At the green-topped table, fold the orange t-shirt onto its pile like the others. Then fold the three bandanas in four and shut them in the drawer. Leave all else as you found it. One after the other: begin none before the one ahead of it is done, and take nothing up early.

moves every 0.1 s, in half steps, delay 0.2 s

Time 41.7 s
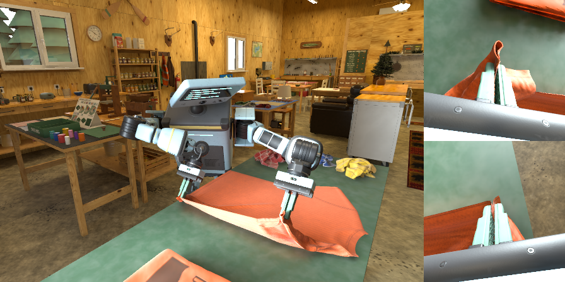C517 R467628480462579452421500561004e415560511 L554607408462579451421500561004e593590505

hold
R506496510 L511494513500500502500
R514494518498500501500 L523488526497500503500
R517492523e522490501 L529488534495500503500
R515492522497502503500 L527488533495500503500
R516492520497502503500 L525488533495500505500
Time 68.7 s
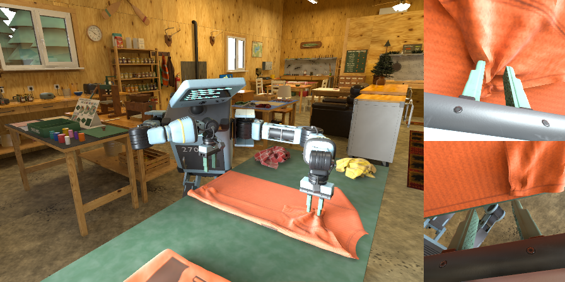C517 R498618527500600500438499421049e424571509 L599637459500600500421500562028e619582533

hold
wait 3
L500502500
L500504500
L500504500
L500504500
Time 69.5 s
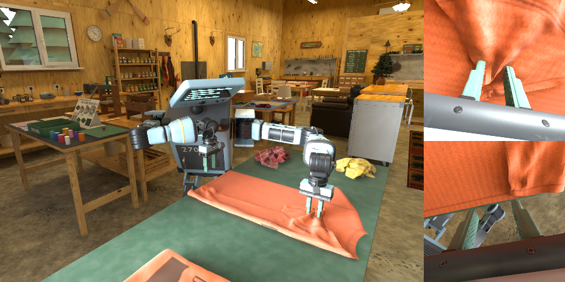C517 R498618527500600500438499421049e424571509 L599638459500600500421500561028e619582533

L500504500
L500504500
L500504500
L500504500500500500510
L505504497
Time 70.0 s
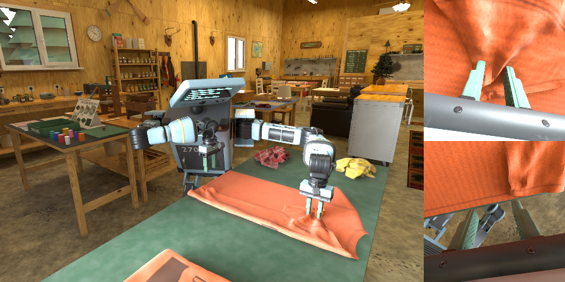C517 R498618527500600500438499421049e424571509 L599639459500600500421500561028e619582533

L508502494500500500520
L510502492
L510504494500500500510
L508504494
L508502494500500500511
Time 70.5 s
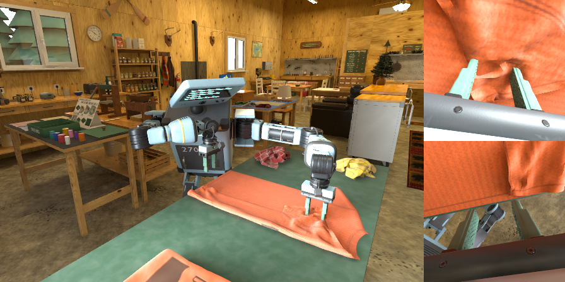C517 R498618527500600500438499421049e424571509 L600639458500600500421501562055e619582532

L510504492
L510504492500500500510
L508502494
L505502495
hold
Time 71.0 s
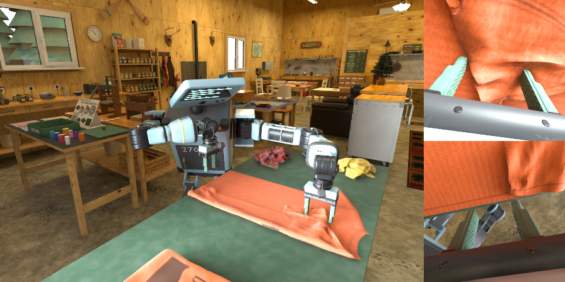C517 R498618527500600500438499421049e424571509 L603639456500600500421500561078e618583531

hold
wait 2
L503468505500488500500
L503434511500476500500
L501418513500470500500
L501420515500470498500
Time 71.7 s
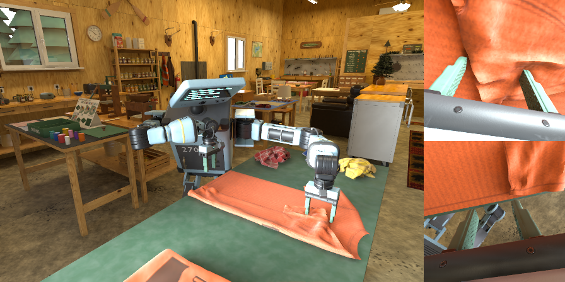C517 R498618527500600500438499421049e424571509 L604635456500600500417500556078e619581532

L503420513500470498500
L502428511500472500500e501476502
L500456508502482500500
L501486504
L500500500500500500500
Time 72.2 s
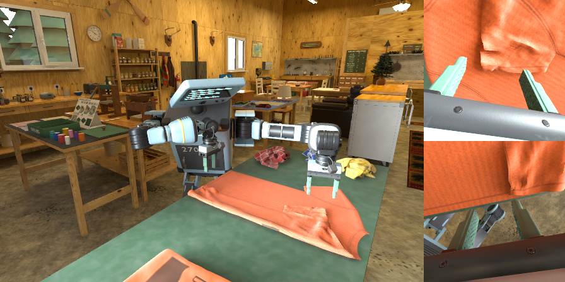C517 R498618527500600500438499421049e424571509 L604614460501600500405501532078e619576533

L500500498
R495500497502502500500 L498500501
R469498484502512500500 L479502509500504500500
R442498469500524500500 L461502517500508500497
R429498462499530498500 L451500523500508500500
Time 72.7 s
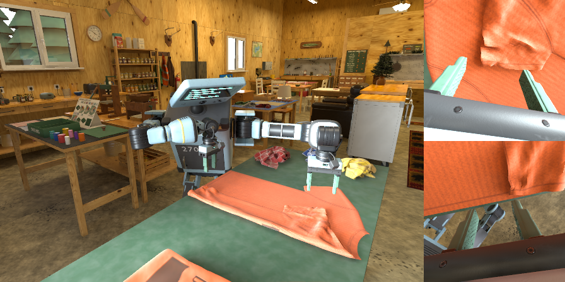C517 R496618526499600500437500422049e421571509 L603614460501600500405500532078e620576533

R427498462500532500500 L449500523500508500500
R427498462500532500500e424498515 L451500523502508500500
R429498462500530500500e424496519 L453500524501508502500
R427496462500530500500e429498522 L453500524500510502500
R427496462500530500500e432500525 L453502524500510500497
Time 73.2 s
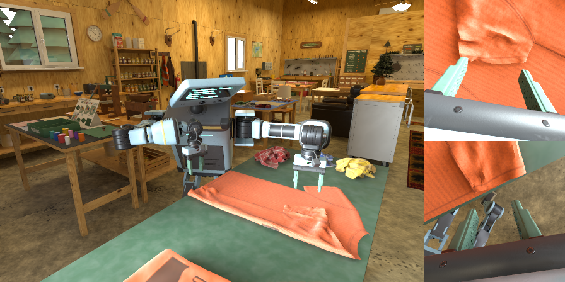C517 R479618517500600500419500441049e403572511 L591614466501600500408501538075e620577534

R429498462500530500500e434502527 L451502523500508500500
R429498460500530500500e440502529 L452500521500508500500
R427498460500532502500e444502530 L452500521502508500500
R427496462500532502500e445500532 L451500523502508500500
R427496462500530500500e446500534 L451500523500508500500
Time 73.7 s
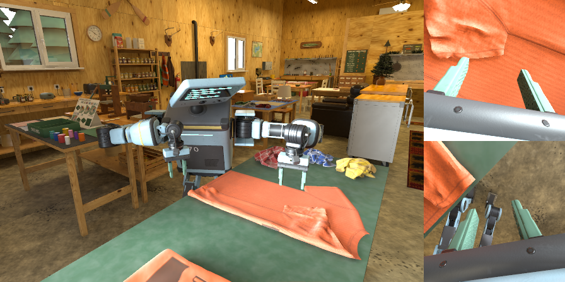C517 R459617507501600500406501467049e383572519 L578614472501600499411501546072e620576534

R427498462500530500500 L451502523500510502497
R429498462500530500500 L451502523500510502500
R429498460500530502500 L451502523502508500500
R427498460500532502500 L442500527502510500500
R425498461500532500500 L430500533500512500497e484494473
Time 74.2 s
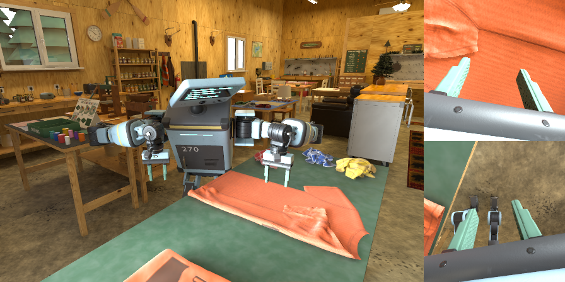C517 R439616497501600500400501496049e369573528 L565614479500600499415500553069e618576531

R425498461500532500500 L426500536500514500500e477490468
R425498459500532500500 L425500538500514500500
R425498459500532500500 L426502536500514500500
R425498461500530502500 L426502536502512500497
R425496461498530501500 L424502535501512502500
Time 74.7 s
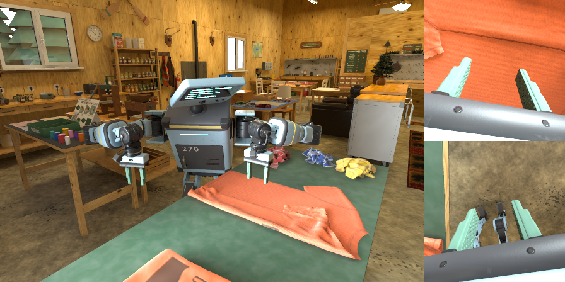C517 R416615485501600501404501529049e360574537 L544614489501600500423501563066e610575520

R425496459498532500500e488494514 L424502535500514502500
R425498459500532500500e494492509 L426500536500514500500e448488452
R425498459500532502500 L426500536500514500497
R425498459500532502500 L426502536500514500500
R429498462500530500500 L426502536502512500500
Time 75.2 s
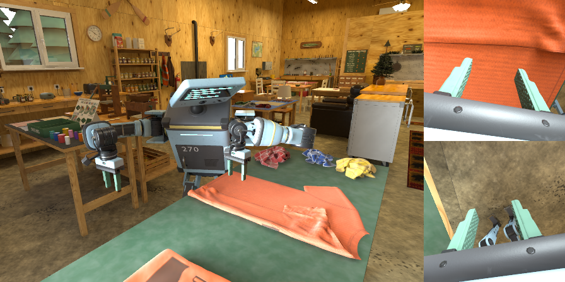C517 R395615474501600500417500556049e357573540 L524615498500600500431501573060e596573507

R438498469500526500500 L426500536502512500500
R451498474498522501500 L426500536500514502496
R458498478498518501500 L426502536500514502500e424490467
R458498478500518500500 L426502536500514500500e414484471
R458498478500518500500 L426500536500514500500
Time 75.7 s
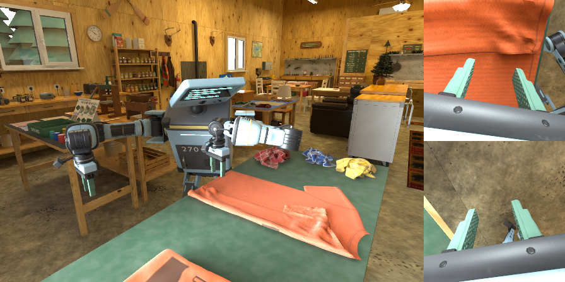C517 R379614466501600500433500574049e358573539 L505615507500600500440500580056e580572498

R458498478500518502500 L424500535500512502497
R456498477500518502500 L426502536500512502500
R458498478500518500500 L426502536500514500500
R458500478500518500500 L426502536500514500500
R457498475498518500500 L425502538502514500497
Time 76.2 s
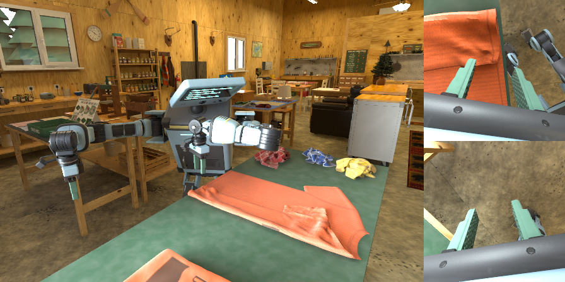C517 R367614460500600500447500585049e361572536 L484615517500600499451500587053e556570492

R457498475498518501500 L426500536501514502500
R462498479500516502500 L430500533500512502500
R476500488500510502500 L458500521
L486502507500502500500
R498498500500500500500 L500500500
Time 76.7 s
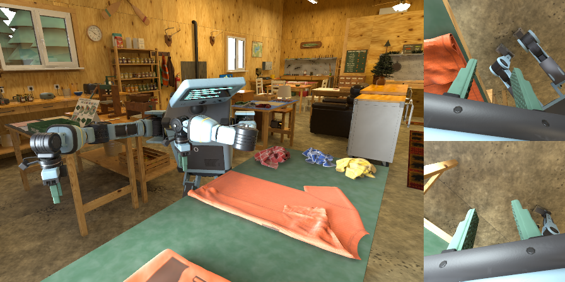C517 R356613454501600500462501592049e368571529 L464616527500600500462500593050e532569493

hold
hold
hold
hold
hold
hold
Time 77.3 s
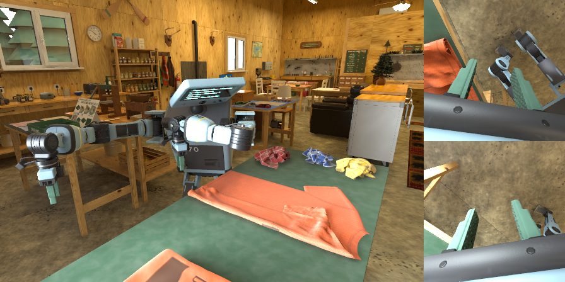C517 R355613454501600500463501593049e369571528 L462616528500600500463500593050e530569493

hold
B500500501
B500499505
B500497510
B500495516
R500502500 L500500500 B500494521
B501493526
B501492531
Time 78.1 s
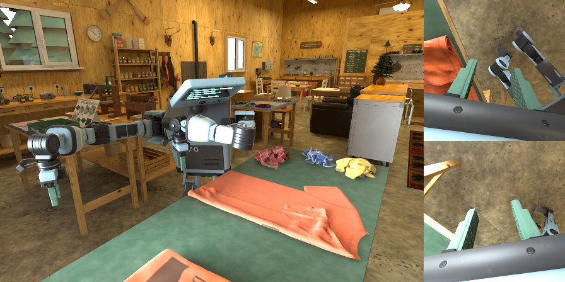C517 R359613449501600500459501591049e370571525 L464616527500600500460500591050e532569495

L500500500 B501491536
B500489540
B500488545
B501487550
B502486555
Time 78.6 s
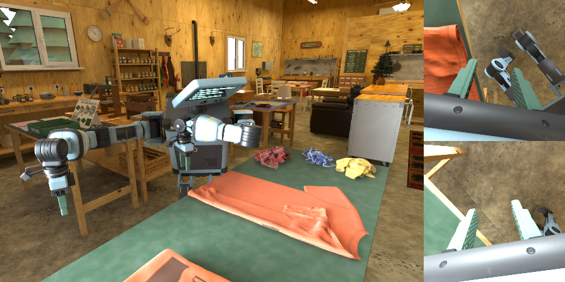C517 R375613434501600500448500585049e376571511 L469616525500600500448500585050e541569501

B502484558
B501483562
B501483566
B502482569
B502481571
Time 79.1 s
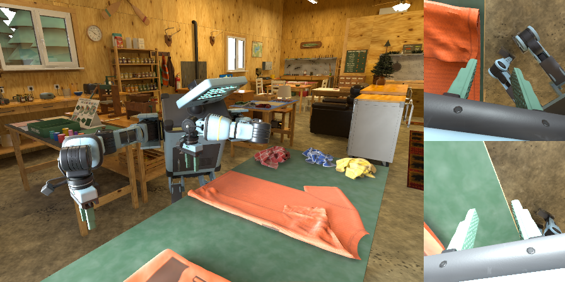C517 R407613413501600500430500571049e390571490 L478616523500600500430500572050e553569515

B502480574
B502480577
B502479579
B502479581
B502478583
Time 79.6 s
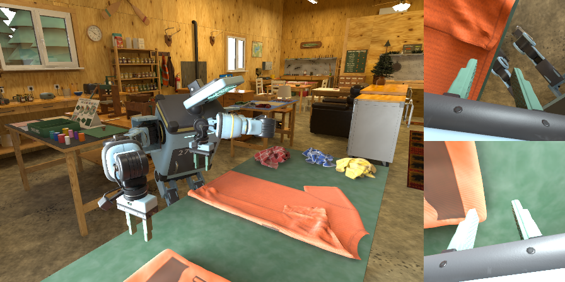C517 R453613398501600500413500549049e414571467 L490616523500600500413500549050e564569536

B502478584
B503478584
B503477585
B502477585
B502478585
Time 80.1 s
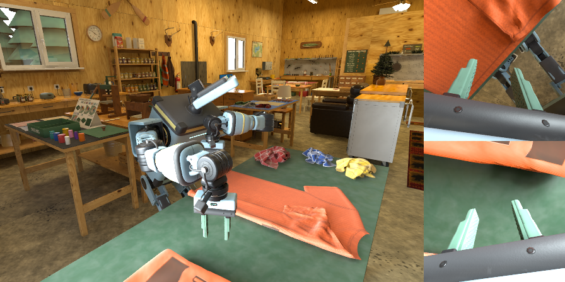C517 R507613397501600500402500519049e448571451 L503616528500600500402500519050e569569563

B502478585
B502478584
B503478582
B503478581
B502479579
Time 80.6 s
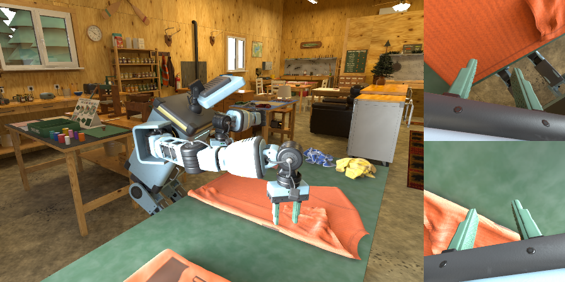C517 R560613414500600501401500486049e487571446 L514616536500600500401500487050e565569591

B502480577
B502480574
B502481572
B501482569
B501483566
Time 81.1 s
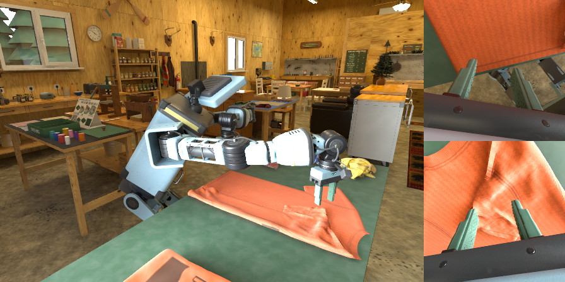C517 R604613446500600501410500456049e529571454 L522616548500600500410500456050e551569618

B501484562
B502484558
B502485554
B501487550
B500488546
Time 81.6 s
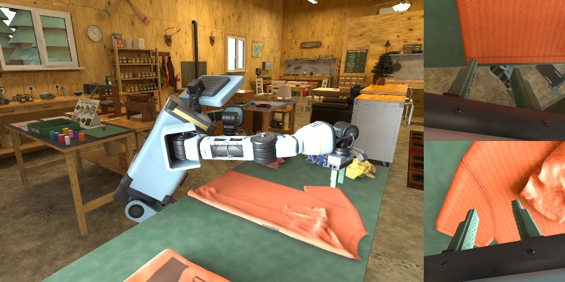C517 R627613475500600501422500437049e549571465 L524616556500600500422500438050e539569630

B500489541
B501490536
B501492531
B501493526
B500495521
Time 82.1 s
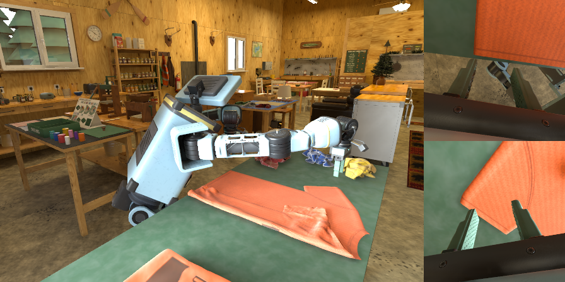C517 R639613499500600501433500426049e565571478 L525616563500600500433500426050e528569639

B500496516
B500497511
hold
hold
hold
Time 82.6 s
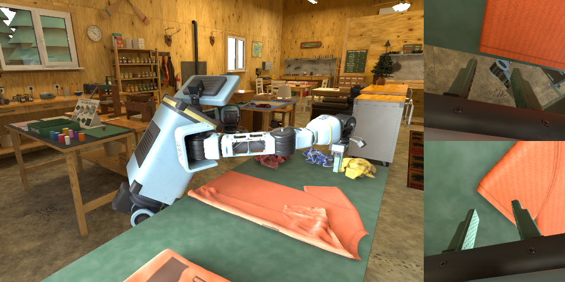C517 R643613509500600501438500422049e571571484 L525616566500600500438500422050e522569642

hold
hold
R502524500 L500522500
R502548499 L500544500
R502558499 L502552500
R504556499 L502550500
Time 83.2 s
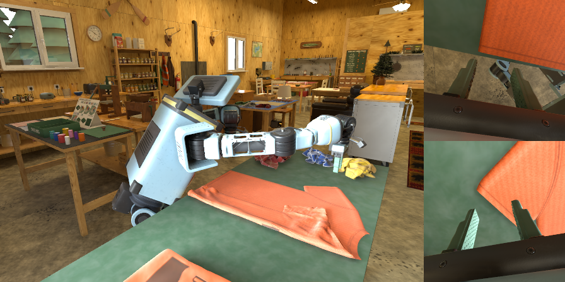C517 R644617509500600501438501422049e572574484 L525619566500600500438500422050e522572642

R502556500 L502550500500498500500
R502556500 L502550500
R504556499500498500500 L502550500
R504552501 L502546500
R502532500 L500528502
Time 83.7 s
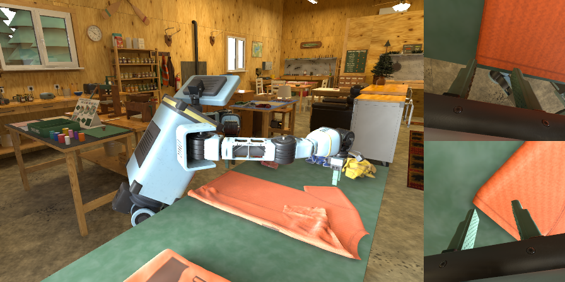C517 R644632509500600500438500422049e572581484 L526633566500600500438500421050e522580642

R500510500 L500510500
hold
L500500500
hold
R500502500 L500502500
